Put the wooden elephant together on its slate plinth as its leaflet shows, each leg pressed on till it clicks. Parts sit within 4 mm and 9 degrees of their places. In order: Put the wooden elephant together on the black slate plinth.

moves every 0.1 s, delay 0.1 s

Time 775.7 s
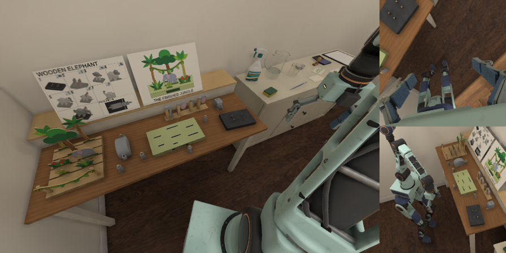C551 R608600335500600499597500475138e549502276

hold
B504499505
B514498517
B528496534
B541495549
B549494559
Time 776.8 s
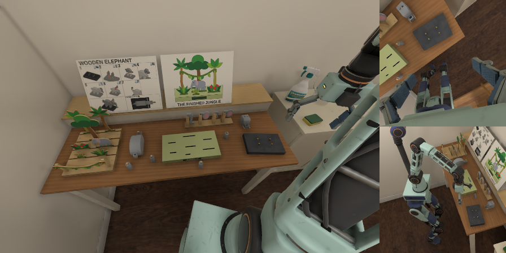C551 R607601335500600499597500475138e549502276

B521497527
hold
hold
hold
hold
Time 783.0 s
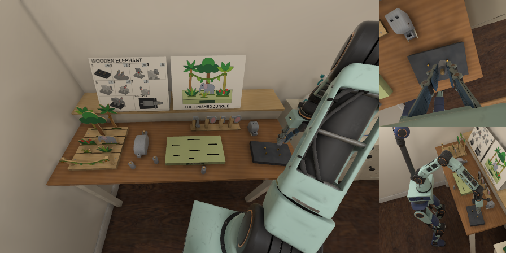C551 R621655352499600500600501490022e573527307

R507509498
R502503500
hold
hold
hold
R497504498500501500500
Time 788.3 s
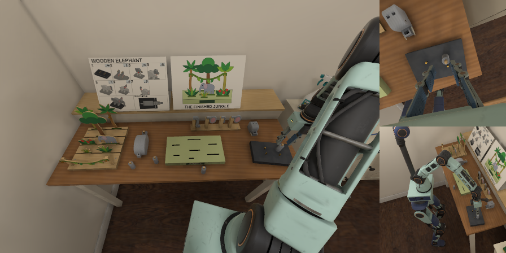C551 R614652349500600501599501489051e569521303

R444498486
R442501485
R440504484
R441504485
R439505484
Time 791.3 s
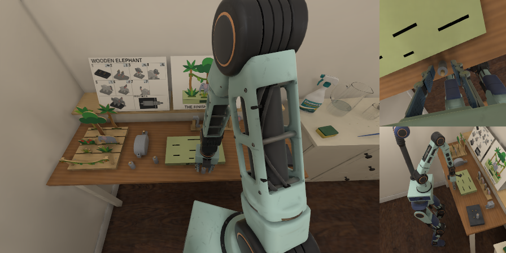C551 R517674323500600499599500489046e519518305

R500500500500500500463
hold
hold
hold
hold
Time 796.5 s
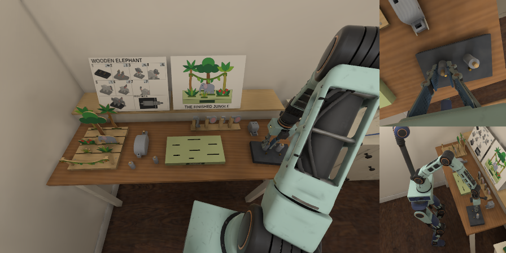C551 R604667353500600499599500489022e569528311

R500500500500500500518
hold
hold
hold
hold
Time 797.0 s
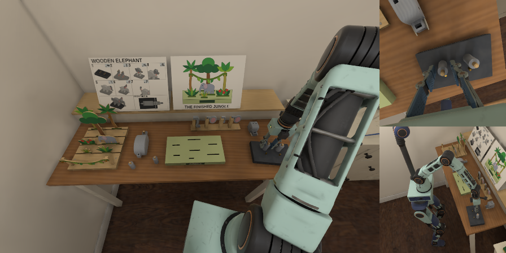C551 R604667353500600499599500489040e569528311

hold
R500491500
R500482500
R500477500
R499477500
R493476499
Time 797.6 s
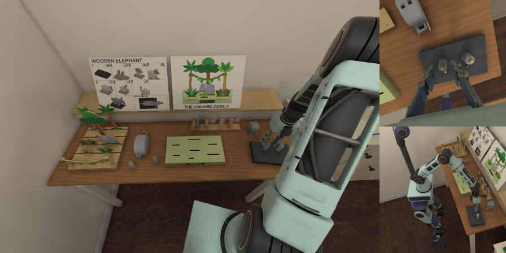C551 R604658353500600499599500489040e566523307

R484477497500500500512
R466483495
R450491493
R441497492
R439501492
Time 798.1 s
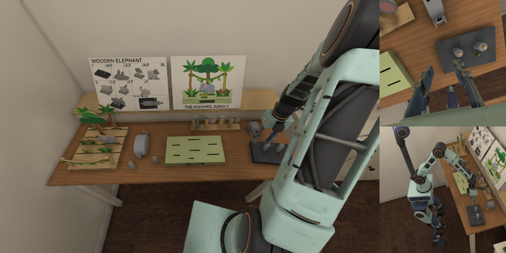C551 R584651350500600500599500489052e554514300

R438504492
R439504492
R438504492
R437504492
R438504493
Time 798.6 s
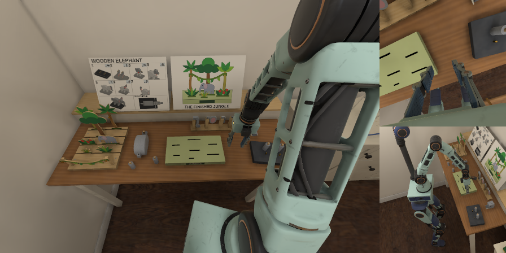C551 R550653346501600500599499489052e538510297

R438504493
R439503493
R438503493
R439503493
R439502493
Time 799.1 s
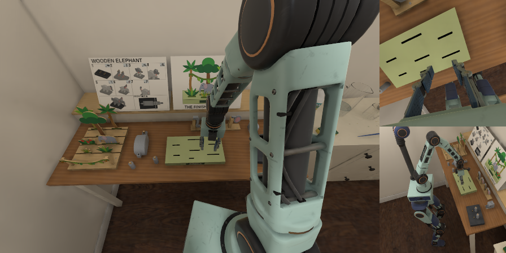C551 R516655342501600500599499489052e522511295

R438501493
R437501493
R439501493e469507494
R439501494e469508493
R437501494e470510494
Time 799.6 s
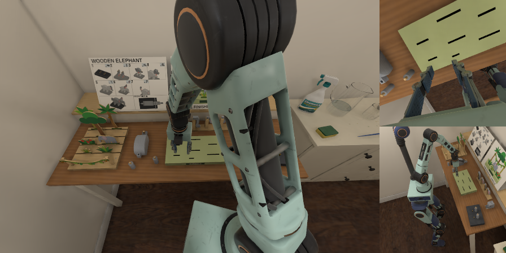C551 R482655339501600500599499489052e504514292

R439502494e471512495
R444505495e472514497
R451508496e474515499
R465512497
R482514498
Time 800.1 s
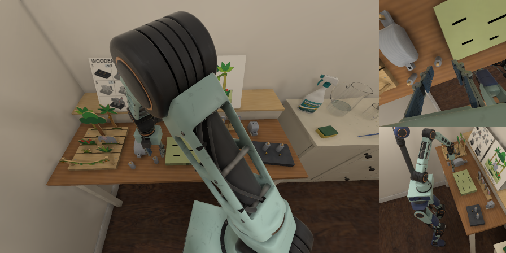C551 R455659337501600500599499489052e489523291

R493510499
hold
R501500500
hold
hold
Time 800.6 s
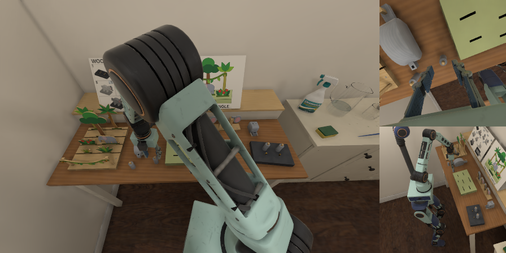C551 R453661337501600500599499489052e488524292

hold
R501508502500500501494
R502516503
R502521502
R501521500
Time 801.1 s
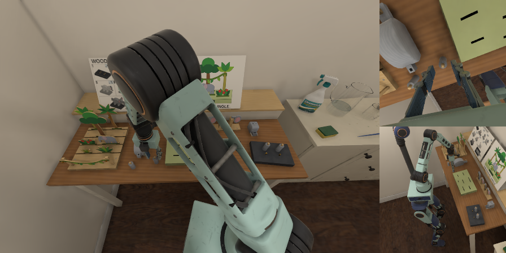C551 R453667337500600500599500489046e486527295

R501519499
R500515500
R500508500
R500503500
hold
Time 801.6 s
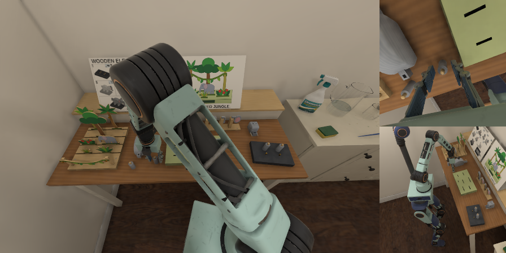C551 R454674337500600500599500489046e484531298

R500500500501499500463
hold
R500500500500500500500
hold
R500500500
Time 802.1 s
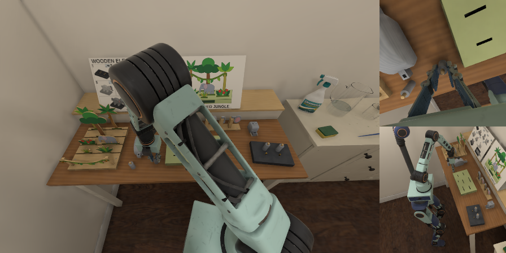C551 R454674337500600500599500489022e484531297

hold
hold
hold
R501490500
R504478499
R516468497
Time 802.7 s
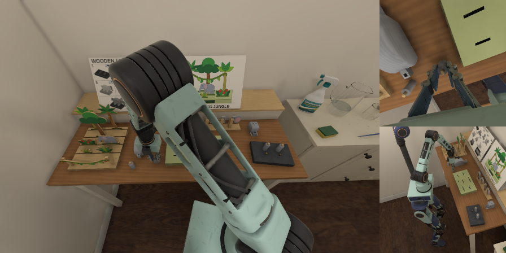C551 R454669337499600501599501489022e486528295

R530465496
R544469495
R554475495
R559482495
R561487495
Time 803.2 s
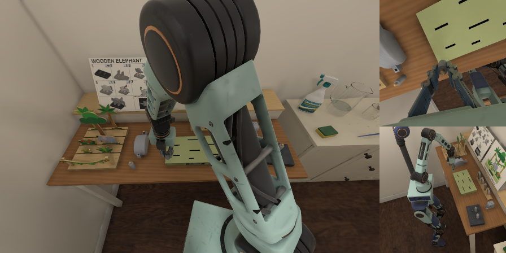C551 R475655334499600501599501489022e500515290

R562491496
R561493498
R562495499
R562496499
R562498500
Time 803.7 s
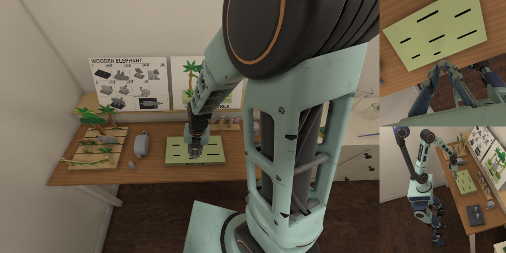C551 R512650332498600500599502489022e522506286

R563499501
R563499502
R562500502
R562501503500500498500
R561501504
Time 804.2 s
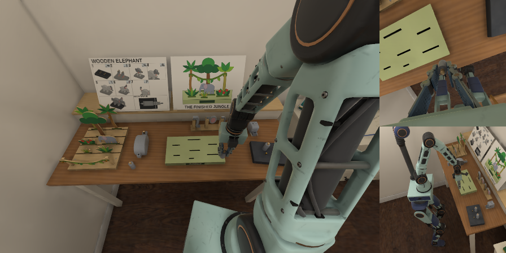C551 R546650333499600500599501490022e537505288

R561501504
R562502505e522507511
R562503506
R562504508
R562504508
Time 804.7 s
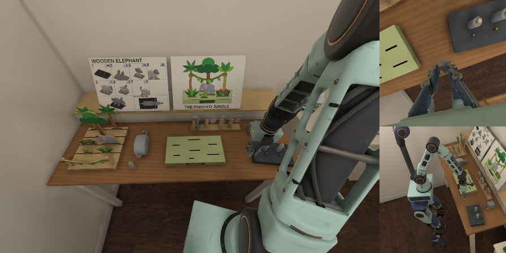C551 R579651335499600500599501490022e552509294

R562505508
R561507509
R559509510
R556511511
R548514510
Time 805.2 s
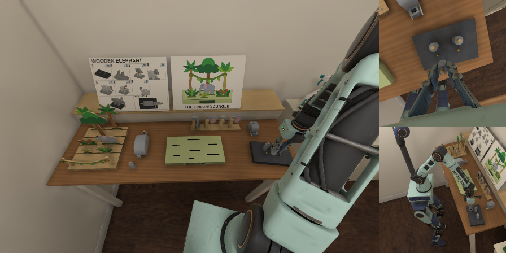C551 R612656340499600499599501489022e569520301

R532516507
R517516504
R505510502
hold
hold
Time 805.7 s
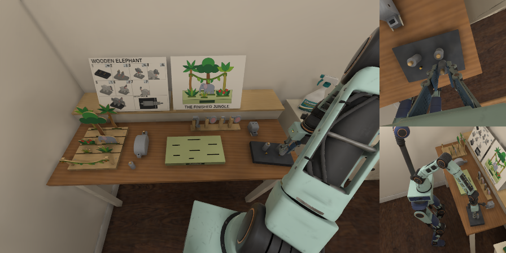C551 R621662342500600500599500489022e576526304

hold
R500501501
R500503500
R499504500
R499505500
R500506500
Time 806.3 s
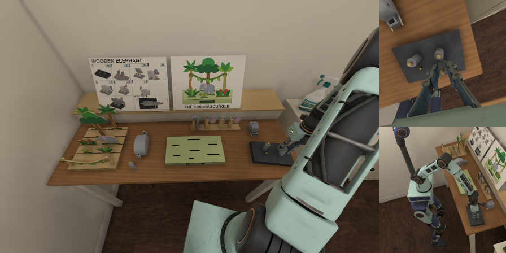C551 R621663342500600500599500489022e577527305

R500506500
R500505500
R500505500
R500506500
R500506500
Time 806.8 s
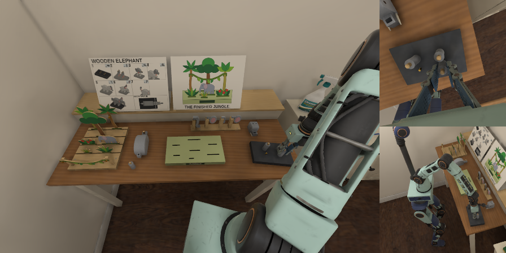C551 R621666342500600500599500489022e578529306

R500505500
R500508500
R500510500500501500500
R500512500
R500500501500500500500
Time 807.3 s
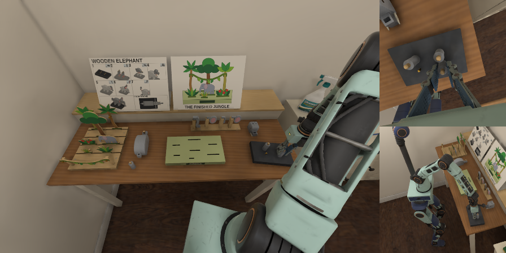C551 R621667343500600500599500489022e579529307

hold
hold
hold
hold
hold
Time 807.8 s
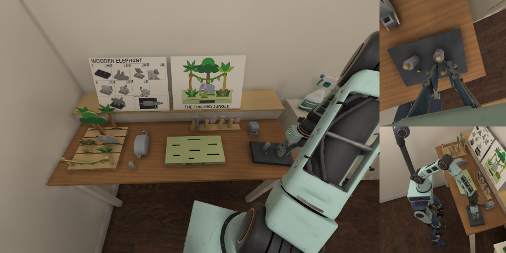C551 R621667342500600500599500489022e578529306

R500500500500500500518
hold
hold
hold
hold
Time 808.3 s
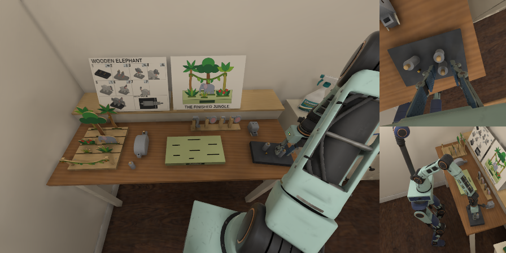C551 R621667342500600500599500489040e578529306

hold
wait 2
R500491500
R500481500
R500476500
R499476500
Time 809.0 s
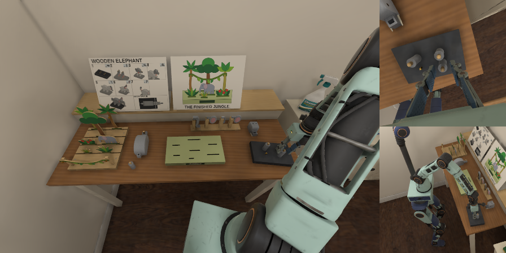C551 R621660342500600500599500489040e576525304

R491477499
R480478498500500500512
R463485496
R447493495
R438499494
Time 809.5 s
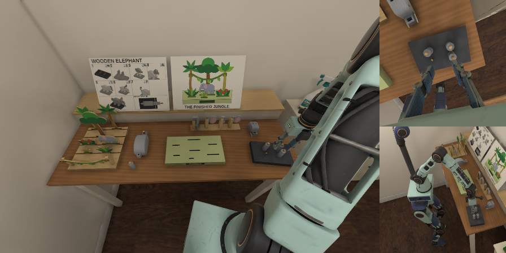C551 R605651341500600501599500489052e564515298

R438501494
R438503494499500501500
R437504495
R437504495
R436504495
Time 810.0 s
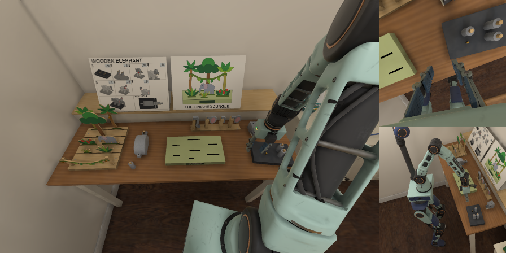C551 R571652338501600500599499489052e548509294

R437503495
R437504495
R438504495
R437503495
R436502495
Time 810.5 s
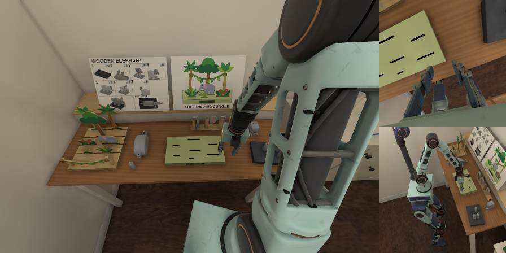C551 R537654336501600500599499489052e531508293

R437502495
R437503495
R436502496
R436501496e468506495
R436501496e468507495
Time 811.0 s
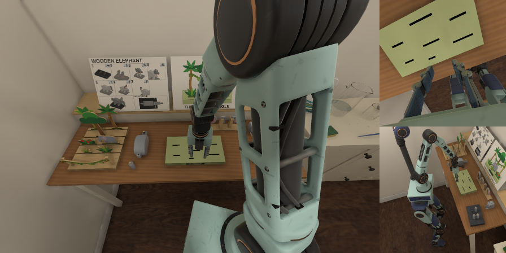C551 R502655333501600500599499489052e514510290

R437501496e469508495
R436501496500500502500e470510495
R436500496
R437500496
R437500496
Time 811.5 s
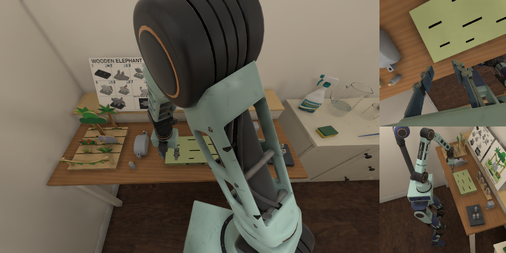C551 R468656332501600500599500489052e496516287

R436500497
R436500497
R437502497
R442504498
R448507498
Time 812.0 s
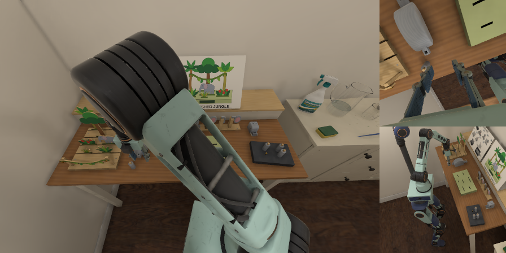C551 R434657331501600500599499489052e480527285

R463511499
R480514499500500501500
R493509500
R499503501
hold
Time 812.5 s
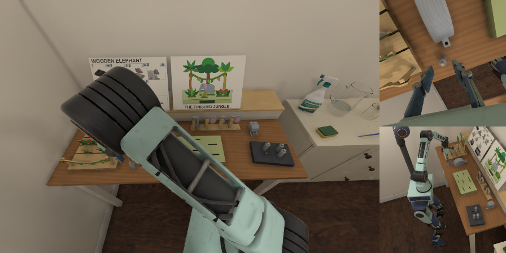C551 R423661330500600500599500489052e473534286

hold
R500508500500500500494
R501516500
R501521500
R500522500
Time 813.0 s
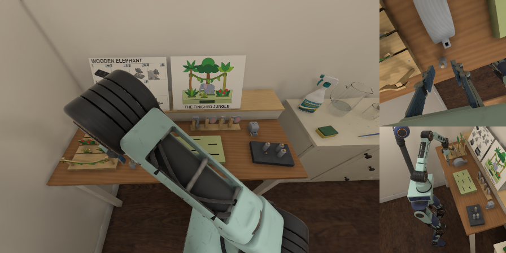C551 R424667330500600500599500489046e472537287

R499519500500500501500
R500515500
R500508500
hold
hold
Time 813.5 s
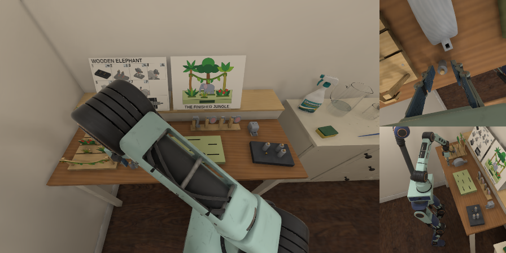C551 R424674330500600500599500489046e470541289

R500499500500500500463
hold
hold
hold
hold
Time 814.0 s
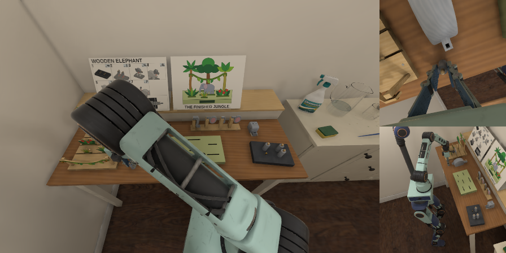C551 R424673330500600500599500489023e470541289

hold
hold
hold
R501490500
R504479500
R516469499
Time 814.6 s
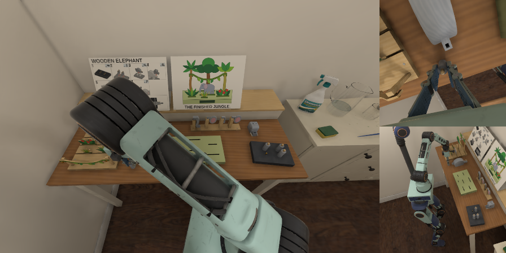C551 R424669330499600500599501489022e472538288

R529466498
R543470498
R554479499
R560487499
R562492500
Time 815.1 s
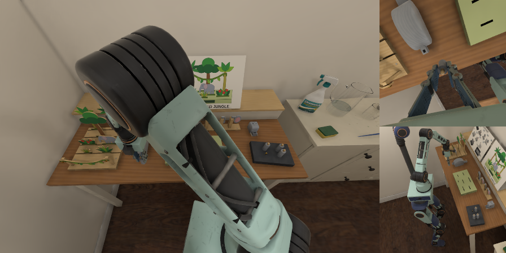C551 R448655329499600500599501489022e489520285

R561496501e527481499
R561497501
R560498501
R562500503
R561500504
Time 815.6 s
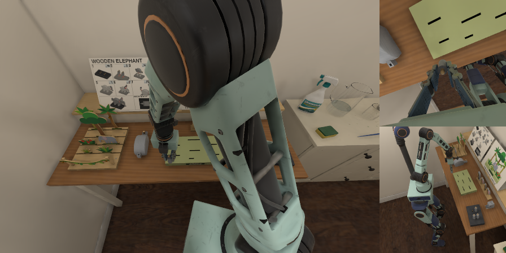C551 R481654330499600500599501489022e505511286

R562501503
R562501504
R561501505
R562501505
R561500506
